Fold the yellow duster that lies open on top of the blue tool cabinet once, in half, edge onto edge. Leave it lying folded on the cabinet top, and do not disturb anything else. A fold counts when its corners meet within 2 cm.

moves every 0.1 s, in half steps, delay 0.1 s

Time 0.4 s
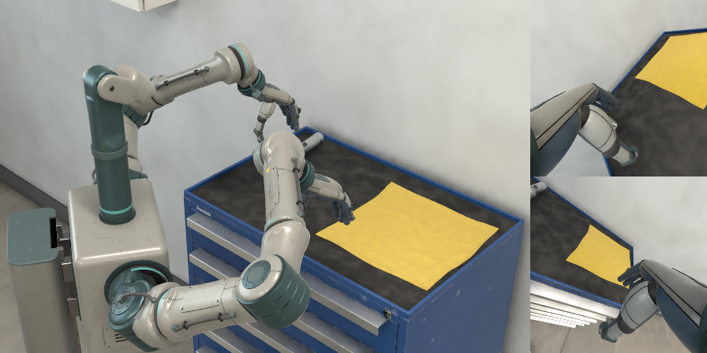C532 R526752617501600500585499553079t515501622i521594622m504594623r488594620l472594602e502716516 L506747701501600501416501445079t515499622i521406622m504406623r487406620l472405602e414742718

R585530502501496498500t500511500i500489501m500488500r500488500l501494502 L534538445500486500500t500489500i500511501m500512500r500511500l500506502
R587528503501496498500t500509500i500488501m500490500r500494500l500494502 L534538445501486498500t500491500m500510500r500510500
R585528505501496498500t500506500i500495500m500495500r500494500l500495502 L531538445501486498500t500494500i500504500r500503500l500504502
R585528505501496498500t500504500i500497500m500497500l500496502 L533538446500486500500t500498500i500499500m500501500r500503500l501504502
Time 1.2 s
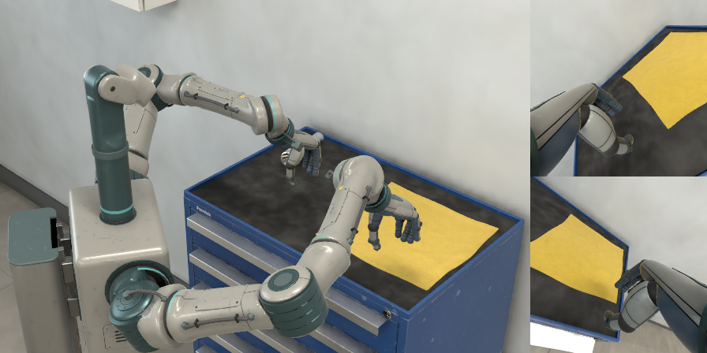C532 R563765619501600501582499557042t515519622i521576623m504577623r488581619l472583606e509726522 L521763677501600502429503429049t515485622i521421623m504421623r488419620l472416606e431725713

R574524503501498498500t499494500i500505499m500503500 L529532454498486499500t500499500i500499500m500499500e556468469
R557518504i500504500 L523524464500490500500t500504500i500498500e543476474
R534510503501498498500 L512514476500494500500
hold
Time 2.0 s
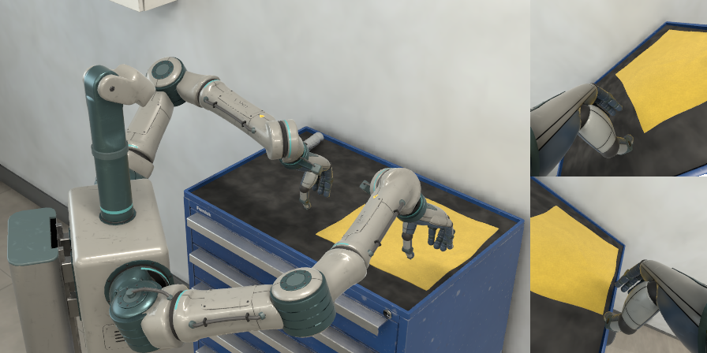C532 R578770620502600502580498559050t514515622i521580623m504580623r488581619l472582606e513732529 L526770667501600502436502423049t515484622i521420623m504420623r488419620l473418606e444717705

R504528517 L526528501i500505500l500504501
R508544525i500496500m500496500r500495500l500493501 L534544500t500497500i500505500m500505500r500506500
R509556523t500499500i500494500m500496500r500495500 L533556502i500505500m500505500r500505500l500505501
R507556516t500501500m500496500 L523554501i500501500m499500500e526522501
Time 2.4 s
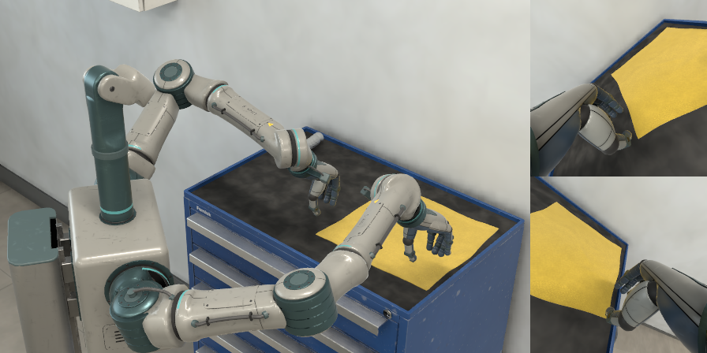C532 R579776623502600502581498559037t515523622i521575623m504574623r488575619l472576607e515734532 L532777667501600502436502423037t515478622i521426623m504426623r488425620l473422607e448718704

R501544508t500504499m500499500 L511542499t501490498i500505499m500502499
R499532502t501517496i500492499m500496499r500499500 L503534500t500496500i500501500m500501500
R498528499t500503500i500497500m500499500 L498528499t500491498i500506499m500504499
R500526500t501509498i500493499m500495499 L498526499t501482494i499512498m500508499
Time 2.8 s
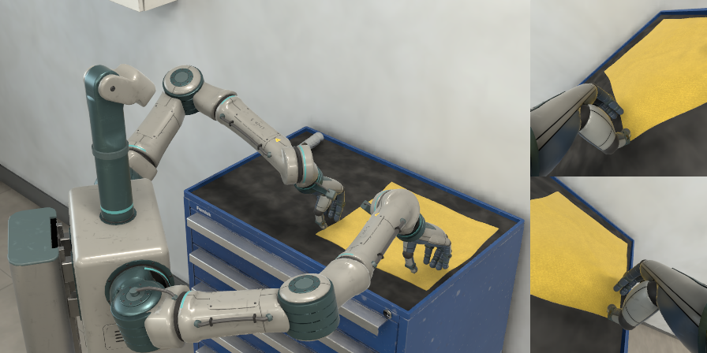C532 R580786625502600502581498559023t516531620i521568623m504570622r488572619l472574608e516738533 L534786667501600502436502423030t516474621i521430623m504428622r488428620l473427608e452722704

R500528500t499492502i500504500m500501500 L500526500t500496499i500501500m500501500
R500520500m500502501 L499520502t499508503i500494501m500498501
R500508500
L500502500
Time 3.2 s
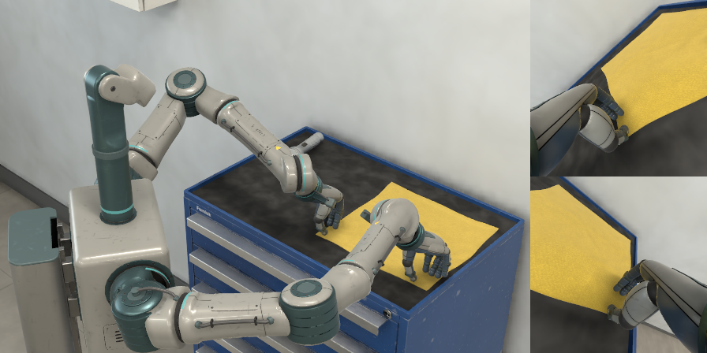C532 R580790625502600502581498559029t515526621i521570623m504571623r488572619l472574608e516740533 L534790667501600502436502423025t515471621i521431623m504430623r488428620l473427608e454723704

Li500499500
hold
R500504500 L500504500
R500510500 L500508500t501502500
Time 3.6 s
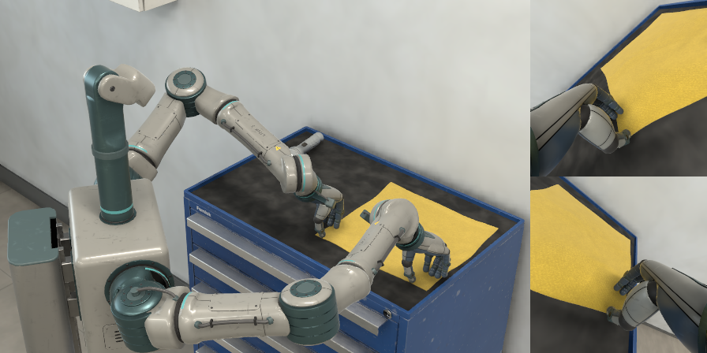C532 R580790625502600502581498559031t515525622i521571623m504572623r488572619l472574608e516740533 L534790667501600502436502423031t515475622i521429623m504429623r488428620l473427608e454723704

R500510500 L500510500t501502500
L500510500
Lt501503501
Rt501498501
Rt501499501i500501500m500498500r500499500l501498500 Lm500501500r500502500l500499500
Rt500504501i500497501m500494500r500496500l501493500 Lt501498501i500503500m500505500r500506500l500503500
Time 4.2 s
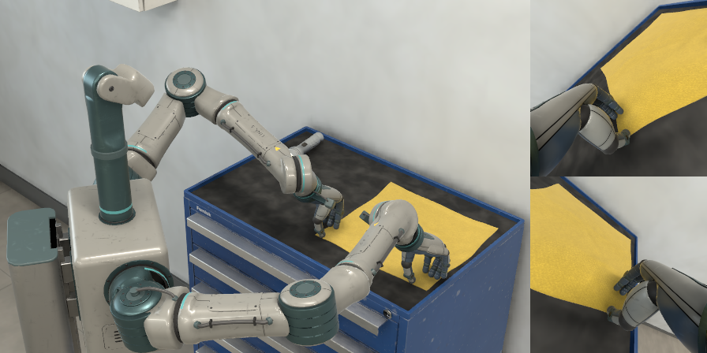C532 R580791625502600502581497559031t515525621i521571623m504572623r488572619l472574608e516740533 L534791667502600502436502423030t515474621i521429623m504429623r488428620l473427608e454723704

Rr500496500 L502508501t500497501r500506500
Rt500504500i500494500m500494500r500496500l500494500 Li500504500m500505500r500506500l500504500
Rt500505500i500491499m500494500r500496500l500495500 Lt500496500i500504500m500505500r500506500l500504500
Ri500491499m500494500r500496500l500495500 L503510503t501496500i500504500m500505500r500506500l500504500
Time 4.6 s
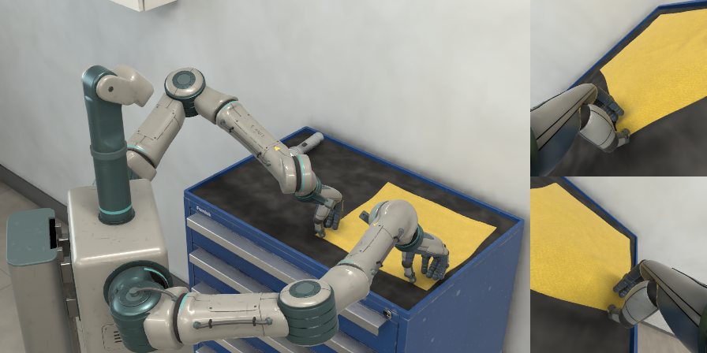C532 R580791625502600502581497559022t515529622i521566623m504565623r488567619l473566608e516740533 L534791667502600502436502423024t514473622i521433623m504435623r488435620l473430608e454723704

Rt500504500m500494500r500496500l500496500 Lt501496500i500504500m500505500r500506500l500504500
Rt500504500i500496499m500494500r500496500l500496500 Lt501496500i500504500m500505500r500506500l500505500
Rt500504500i500496499m500494500r500496500l500496500 Lt500496500i500504499m500505500r500506500l500505500
Rt500504500m500494499r500496500l500496500 Lt500496500i500504499m500505500r500506500l500505500
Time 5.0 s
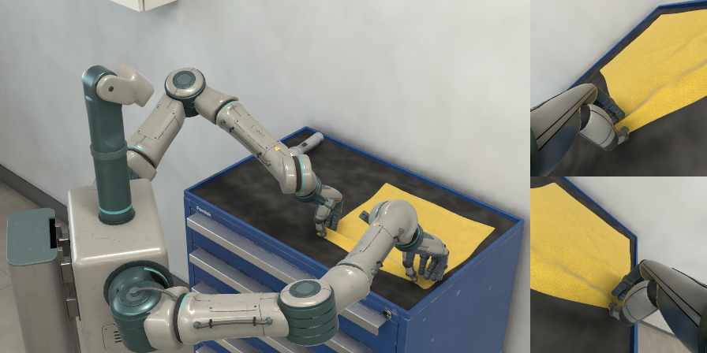C532 R580791625502600502581497559009t515534622i521558622m504557623r488562619l473561608e516740533 L534791667502600502436502423014t515468622i521438623m504441623r488443620l473436608e454723704

Rt500504500i500502500m500494499r500496500l500496500 Lt500499500m500505500r500506499l500506500
Rt500504500i500501500m500494500r500496500l500495499 Lt500502500i500500501m500505500r500506499l500506499
R503508500t500504500i500503501r500496500l500495499 Lm500505500r500505500l500506499
Rt500504500i500502501m500497500r500495500l500496499 Lm500504500
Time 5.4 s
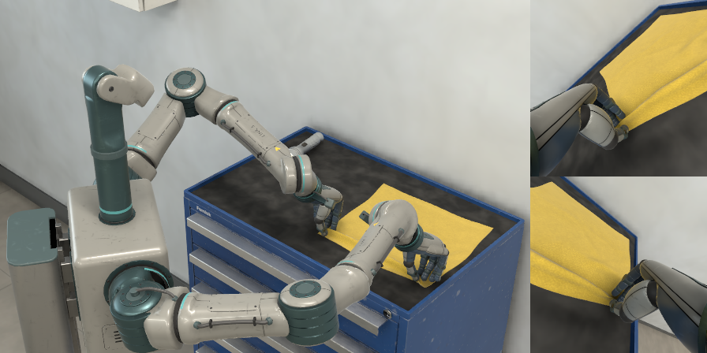C532 R580791625502600502581497559001t515538622i521558621m504550623r488557619l472555607e516740533 L534791667502600502436502423008t515466621i521440622m504448623r488450619l473443607e454723704

Rt500505500r500495500l500500501 L500508500i500503500m500504501l500501500
R503508500t500506500i500497500r500495500l500498500 Li500504499
Rt500501499i500496499r500495500l500497499 L500506500i500505499
R503508500i500496499m500497499r500496500 Li500504499l500501500
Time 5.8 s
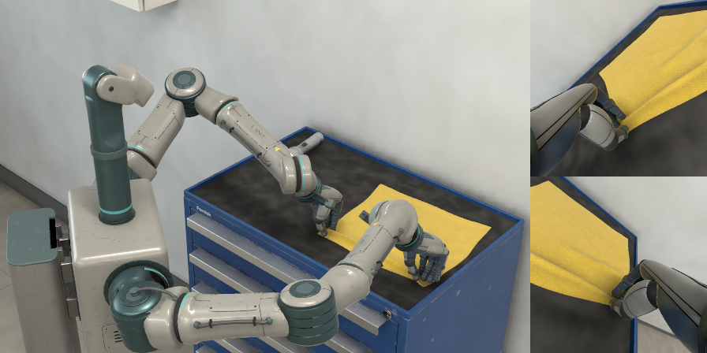C532 R580791625502600502581497559000t515540623i521558622m504550624r488551619l472552607e516740533 L534791667502600502436503423004t515467621i521443622m504453623r488453620l473445607e454723704

Ri500496499 Lm500499500l500499500
Li500504499l500497501
Rt499501500 Li500504499
Ri500496499 Li500504499
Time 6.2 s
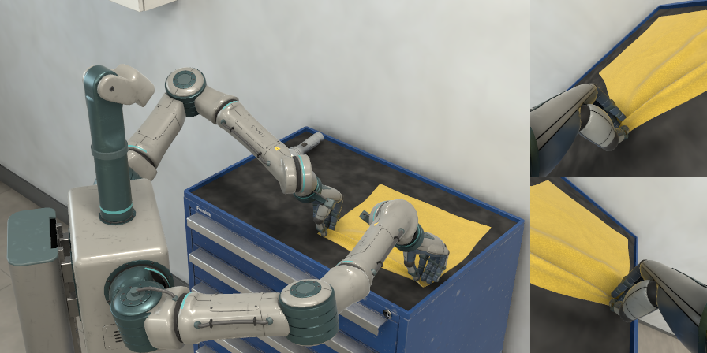C532 R580791625502600502581497559000t516538622i521554621m504549623r488548619l472550606e516740533 L534791667502600502436503423002t515468621i521447620m504453622r488453620l473443607e454723704

Lt500498500i500499500
Ri500496499 L502504501t500491498i500502499m500502499
Ri500496499 Lt501484496i500506498m500504499l500501500
Rt500505499i500498500m501497499 Lt502482494i499508497m501505498
Rt501512496i499495498m501495498 Li499508497
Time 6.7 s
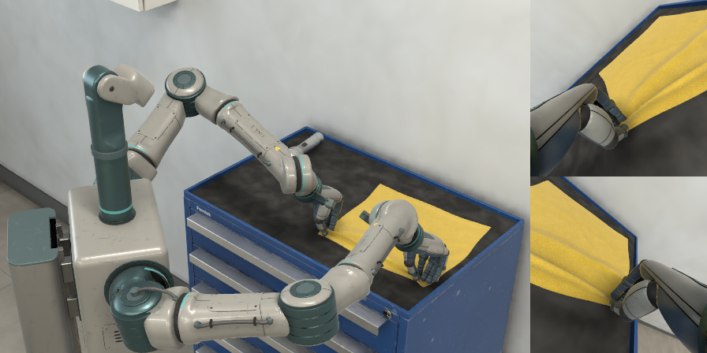C532 R580791625502600502581497559000t515538622i521552620m504549624r488548619l472550606e516740533 L534791667501600502436502423000t516465621i521449620m504454623r488453620l473442608e454723704

Rt502518492i499492497m501494497 Lt501482493i499509496
Rt502520491i499490496m501493496
hold
hold
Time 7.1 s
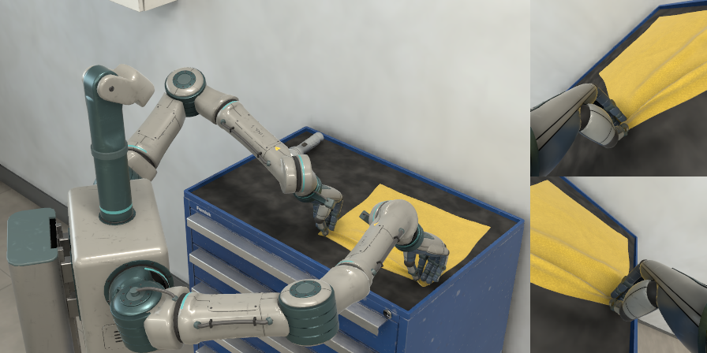C532 R580791625502600502581497559000t516539622i521552620m505549624r488548619l472550606e516740533 L534791667501600502436503423000t516464621i521449620m505453623r488453620l473443607e454723704

R502496501 L502496501
R502486501 L502486501
R502476501 L500478500t501483493e496500502
R500466500 L498468499
R496454499501500498500 L497456500501500498500
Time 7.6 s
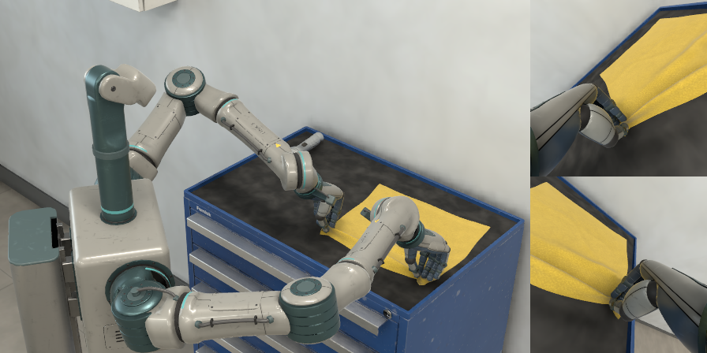C532 R580788625502600502581498559000t516539622i521553620m505549624r488548619l472550606e516739533 L534788667501600502436502423000t516463621i521449620m505453623r488453620l473443607e453723704

R496446499 L497446500503500497500
R496448499501500496500 L496448499
R494458500 L496458499503500500500
R497478500501500498500 L497476500
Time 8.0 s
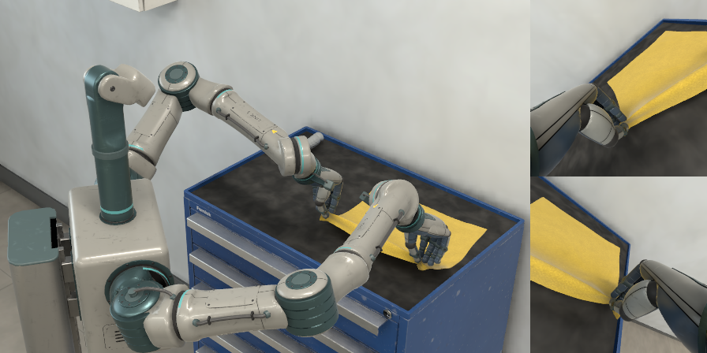C532 R579778625504600502580496559000t516539622i521553620m505549624r488548619l472550606e515734533 L533778667503600503436504423000t516463621i521449620m505453623r488453620l473443607e450719704

R500492500
hold
hold
hold
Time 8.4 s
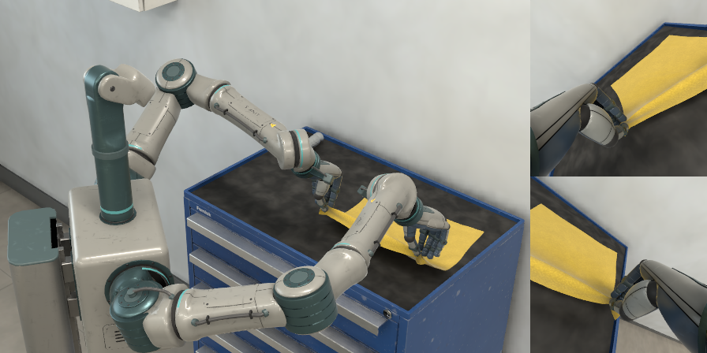C532 R579775625504600503580495559000t516539622i521553620m505549624r488548619l472550606e514733532 L533774667503600504436505423000t516463621i521449620m505453623r488453620l473443607e449717703

hold
R494478500503500497500 L494478500503500497500e492500503
R490452499505500494500 L490450499505502494500e483490501
R483422499506500490500 L483424499511500491500e475474495
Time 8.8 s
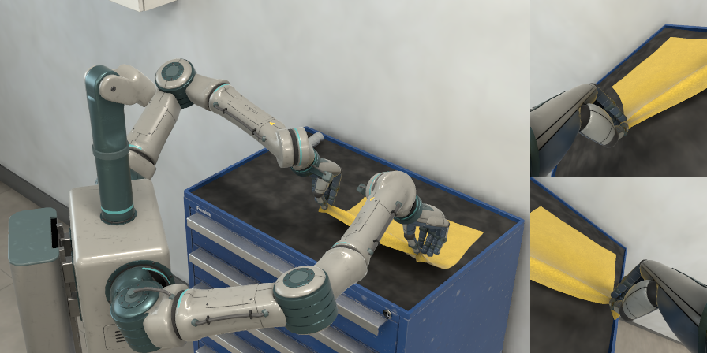C532 R578771625506600504580493559000t516539622i521553620m505549624r488548619l472550606e514733532 L533771667504600505436507423000t516463621i521449620m505453623r488453620l473443607e449717703

R476406498510500485500 L477406496515500489500e472466489
R473400495514500480500 L474400494519500484500e469464487
R472400492515500479500e481480463 L474398494523500483500e467462483
R471400494517500477500e481484463 L474400491523500483500e467462480
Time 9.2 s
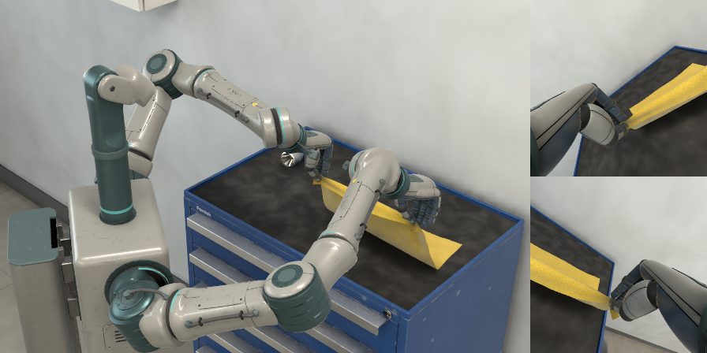C532 R574752625518598513579478558000t516539622i521553620m505549624r488548619l472550606e511726526 L528751667514598517438522425000t516463621i521449620m505452623r488453620l473443607e443711702

R471402494519500477500 L474402491523500483500e467464480
R477408493517500480500 L477410493519500484500e472468481
R481414494511500483500 L482416493516500487500e479474482
R487430494508500488500 L488430495513500490500e491486489
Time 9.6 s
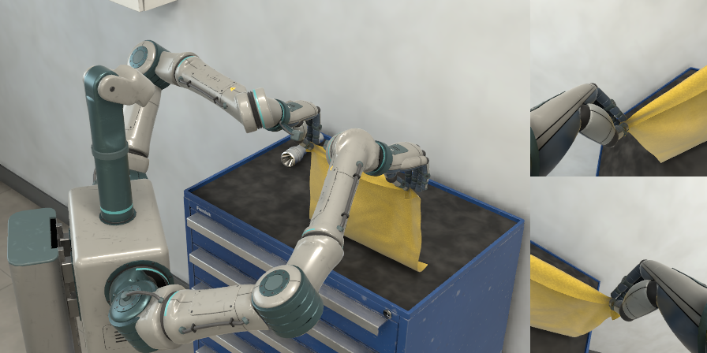C532 R568730623533591525573459554000t516539622i521552620m505549624r488548619l472550606e507723519 L523730665526591531442541430000t516463621i521449620m505452623r488453620l473443607e436703698

R493450496506500492500 L493448496508500494500e503498497
R498472499 L498472499
L500492500501500498500
hold
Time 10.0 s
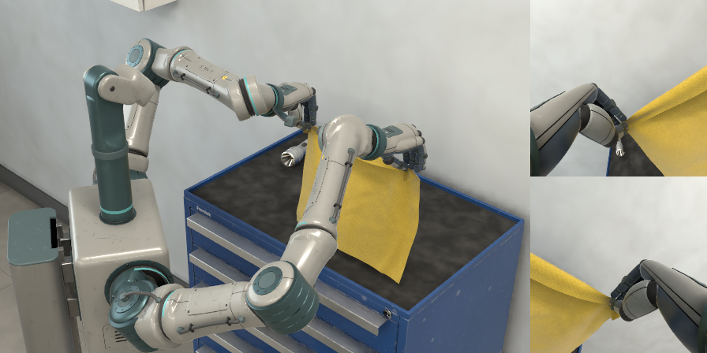C532 R567721623538588528571453552000t516539622i521552620m505549624r488548619l472550606e505720518 L521721665530589536443546432000t516463621i521449620m505452624r488453620l473443607e435702697

L500502500
hold
hold
R512510513 L514508515
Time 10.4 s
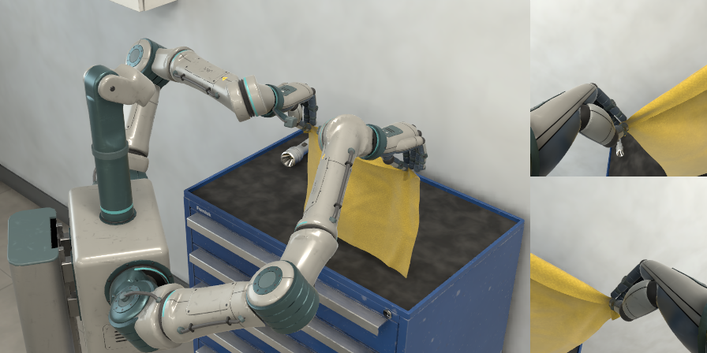C532 R567721623538588528571453552000t516539622i521552620m505549624r488548619l472550606e505720518 L521721665530588536443547432000t516463621i521449620m505452624r488453620l473443607e435702696

R525518529 L528518529
R537526540 L536526541
R540532545 L539532544e520534523
R539534541 L537534542e520536523
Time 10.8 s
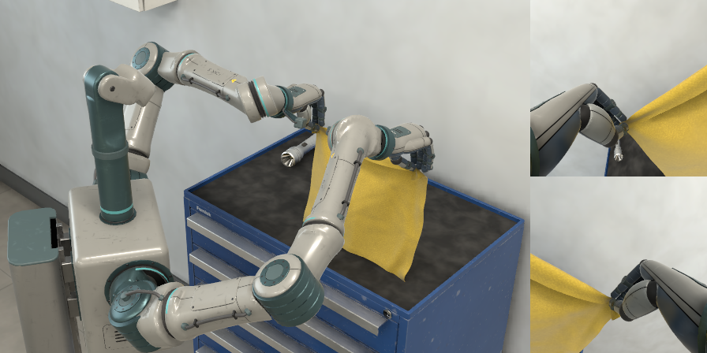C532 R573725629537589528572454552000t516539622i521552620m505549624r488548619l472550606e507721523 L527725671530588536443547432000t516463621i521449620m505452624r488453620l473443607e437705699

R536536538 L536536538e517532520
R534538537 L534538537e514530517
R534544537 L534544537500500500500e513530516
R537552540499500502500 L536552541499500502500e513532516
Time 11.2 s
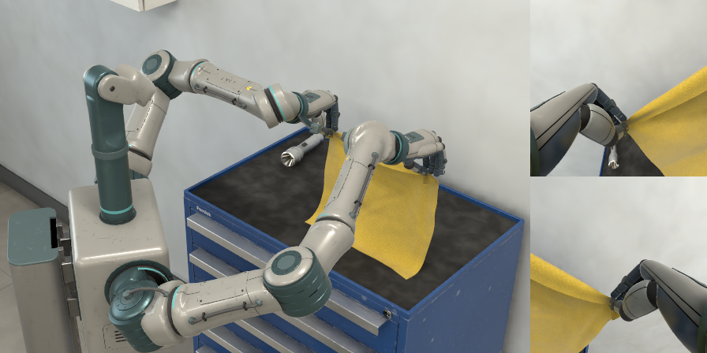C532 R580733638537589528571454552000t516539622i521552620m505549624r488548619l472550606e511724532 L535733680530588536443547432000t516463621i521449620m505452624r488453620l473443607e441712704

R540560542497500503500 L539560544497500503500
R540564542495500506500 L537564542493500505500
R537566540494500508500 L536568538492500506500
R533566536494500508500 L531568534489500507500
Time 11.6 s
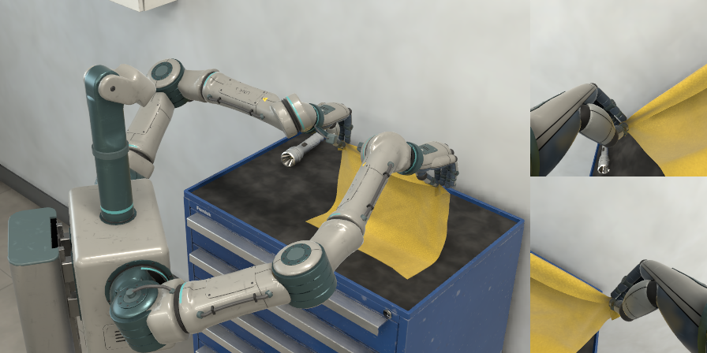C532 R589746647534591525573458554000t516539622i521552620m505549624r488548619l472550606e514729543 L543746689527591533442542430000t516463621i521449620m505452624r488453620l473443607e444719707

R529568530492500509500 L528568532489500507500e512532510
R522570524492502512500 L520568525488500508500
R514570515490502515500 L513570516485500511500
R495564493487500515500 L494562495484500513500
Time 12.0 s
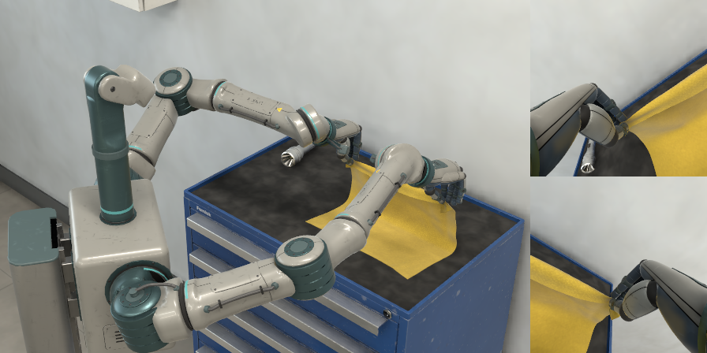C532 R594761653526595519577468556000t516539622i521552620m505549624r488548619l472550606e515735556 L549761695520595525440532427000t516463621i521449620m505452623r488453620l473443607e447725708

R477554475486500517500 L475554474483502514500
R469538463489500517500 L467540464484500513500
R470524467492500512500 L470524467489500509500
R483512480495500506500 L484512481495500506500
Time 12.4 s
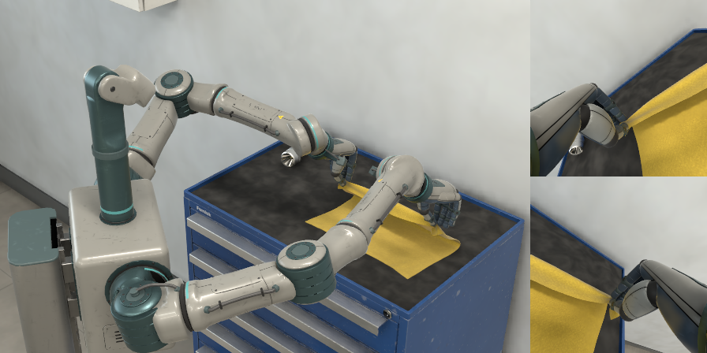C532 R589772647514598510580482558000t516539622i521552620m505549624r488548619l472550606e516737555 L544772689511598513437518424000t516463621i521449620m505452623r488453620l473443607e447726709

L494504495
hold
hold
R500500500 L500500500
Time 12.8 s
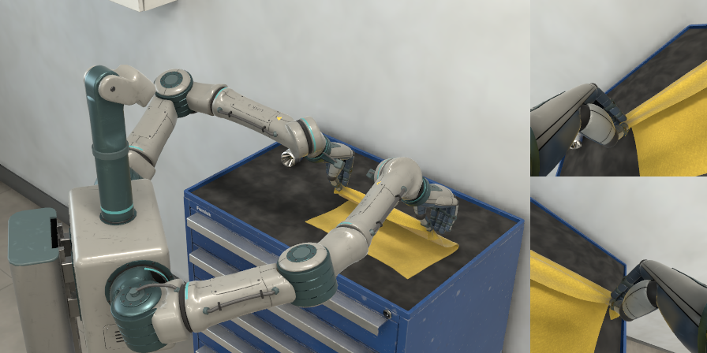C532 R588773646513599509580485558000t516539622i521552620m505549624r488548619l472550606e516736553 L542773688510599512437515424000t516463621i521449620m505452623r488453620l473443607e446726709

hold
hold
hold
hold
hold
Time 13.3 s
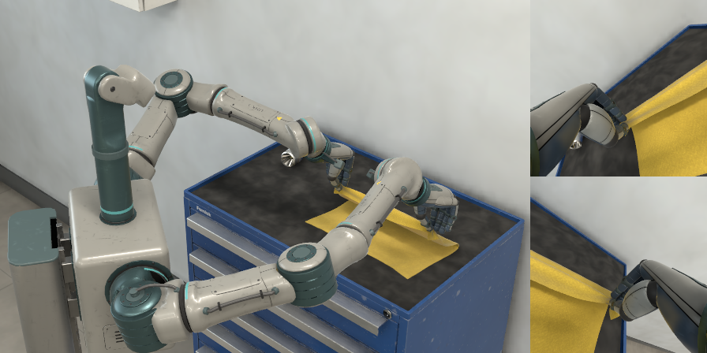C532 R588773646513599509580485558000t516539622i521552620m505549624r488548619l472550606e516736553 L542773688509599512437515424000t516463621i521449620m505452623r488453620l473443607e446726709

hold
R485506490498502506500 L490506494495504503500e492512509
R467514480494506510500e501498474 L476512488491506508500
R457520471491506513500 L466520481488506511500
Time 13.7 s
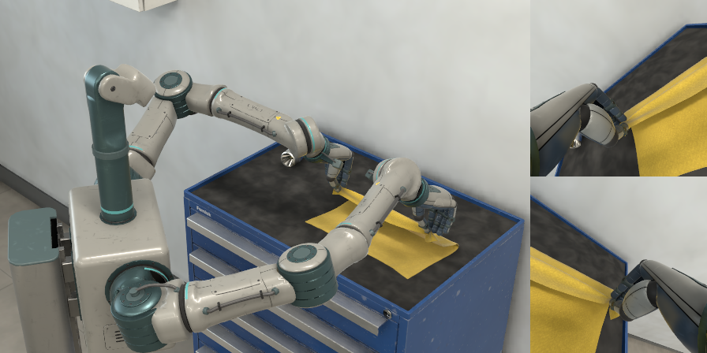C532 R586774644510599507581487557000t516539622i521552620m505549624r488548619l472550606e516736552 L541774687508599509435512425000t516463621i521449620m505452623r488453620l473443607e446727710

R455526467490506515500 L463524476487506510500
R462526468490504515500 L465528476485504511500
R467528474490502515500 L470528477487502512500
R474526478491500513500 L476526479490500512500
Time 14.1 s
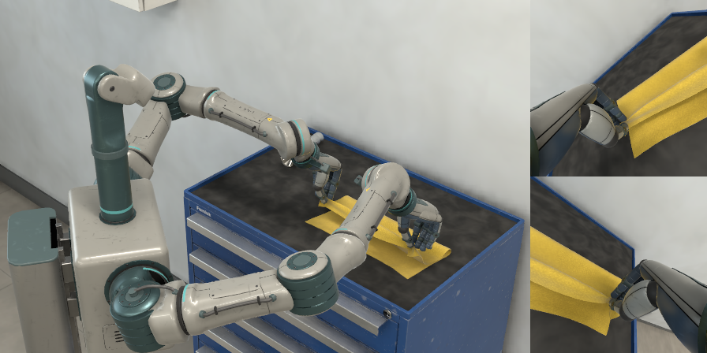C532 R577780637500600500584500555000t516539622i521552620m505549624r488548619l472550606e516735546 L533780682500600500432500427000t516463621i521449620m505452623r488453620l473443607e442729712

R480526480492500512500 L480526480491500511500
R488526487494500508500 L488526487
R495526496496500505500 L495526496497500503500
R505526504 L502524504
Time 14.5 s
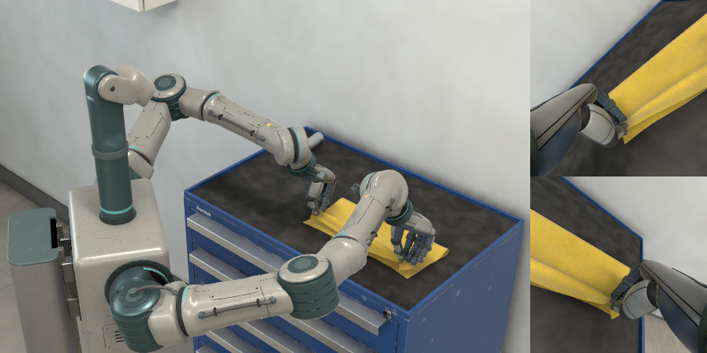C532 R573785634493600495583508554000t516539622i521552620m505549624r488548619l472550606e516735543 L529785678494600495432492427000t516463621i521449620m505452623r488453620l473443607e442730712

R508522506 L506522508
R505514504 L506514505
hold
R500500500
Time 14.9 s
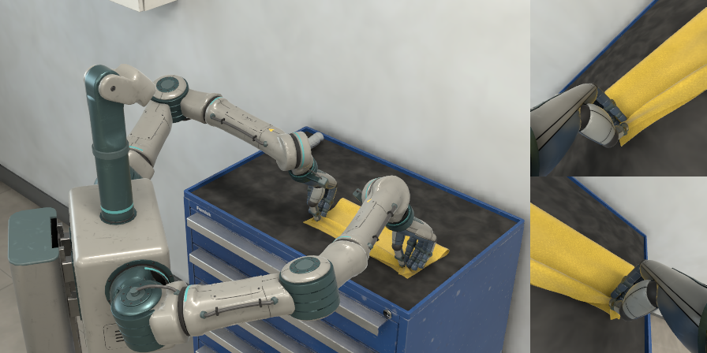C532 R574789635492600495583509554000t516539622i521552620m505549624r488548619l472550606e517737545 L530789679494600494432491427000t516463621i521449620m505452623r488453620l473443607e442731712

hold
hold
L500500500
R507500498 L497500495
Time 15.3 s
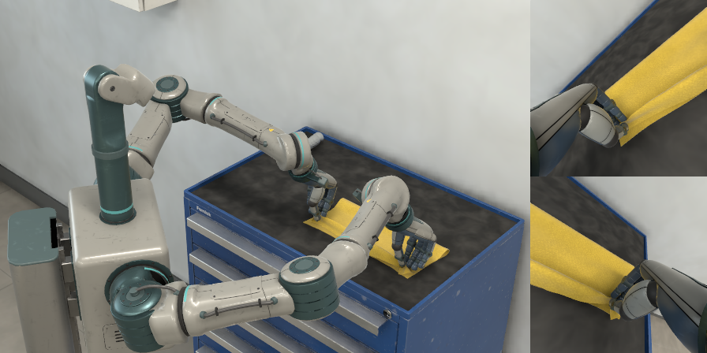C532 R574789635493600495583509554000t516539622i521552620m505549624r488548619l472550606e517737545 L530789679494600494432492427000t516463621i521449620m505452623r488453620l473443607e443731712

R511498496 L495500490
R508500497
hold
L498500499
